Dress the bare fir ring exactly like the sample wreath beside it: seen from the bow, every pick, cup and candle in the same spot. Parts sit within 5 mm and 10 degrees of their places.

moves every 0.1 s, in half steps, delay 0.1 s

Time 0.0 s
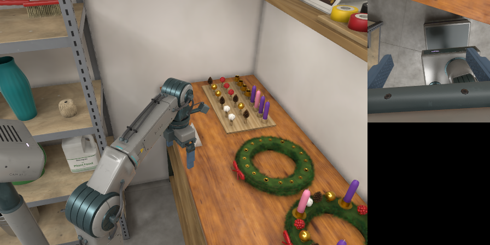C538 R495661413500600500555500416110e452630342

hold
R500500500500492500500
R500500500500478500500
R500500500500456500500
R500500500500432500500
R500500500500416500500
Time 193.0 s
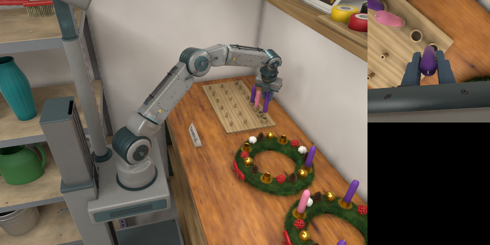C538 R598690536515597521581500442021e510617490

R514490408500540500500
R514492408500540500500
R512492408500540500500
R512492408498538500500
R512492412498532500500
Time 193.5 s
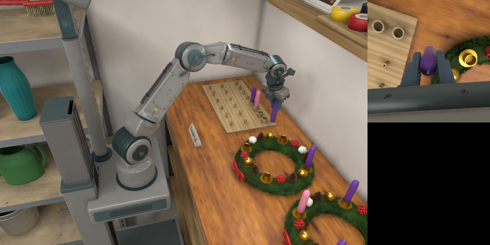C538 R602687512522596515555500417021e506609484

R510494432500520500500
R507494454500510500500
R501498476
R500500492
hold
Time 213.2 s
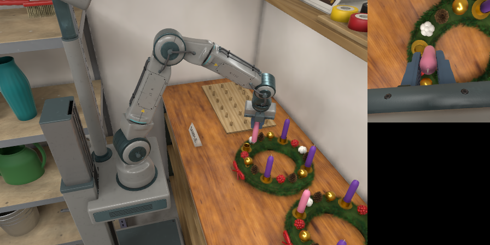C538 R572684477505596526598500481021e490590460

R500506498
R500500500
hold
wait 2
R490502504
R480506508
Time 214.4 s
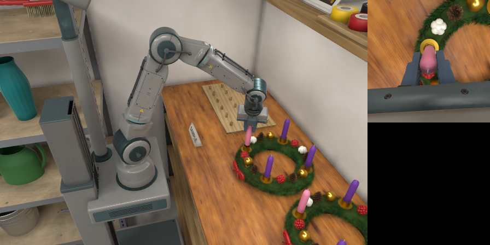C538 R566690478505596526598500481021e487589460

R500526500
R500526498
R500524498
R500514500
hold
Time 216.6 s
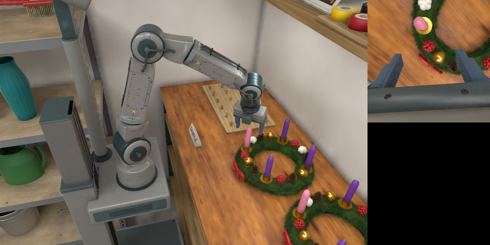C538 R562676463513596523586500449080e474583452

R481470438500540500500
R481472436500540500500
R481470434500538500500
R481472436500534500500
R483476448500522500500
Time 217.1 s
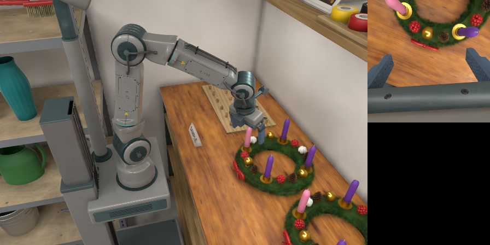C538 R557668447521596516563500422110e462581444

R487482462500510502500
R494490480
hold
hold
hold
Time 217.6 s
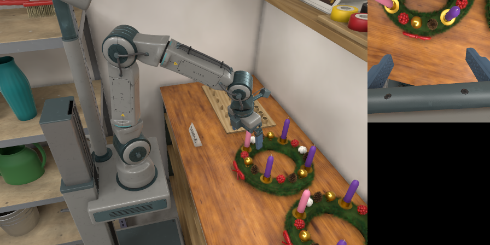C538 R554664438522597514554500416110e458581441

hold
hold
R500502502
hold
hold
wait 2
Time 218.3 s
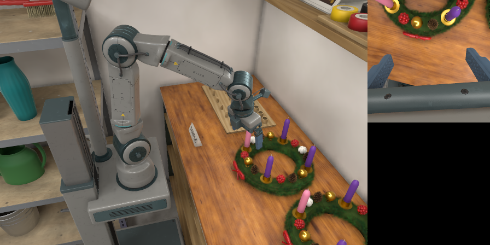C538 R554664438522597514554500416110e458581441

hold
hold
hold
hold
hold
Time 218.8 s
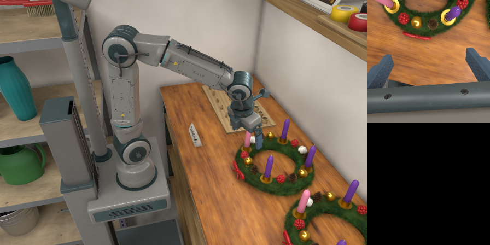C538 R554664438522597514554500416110e458581441

done
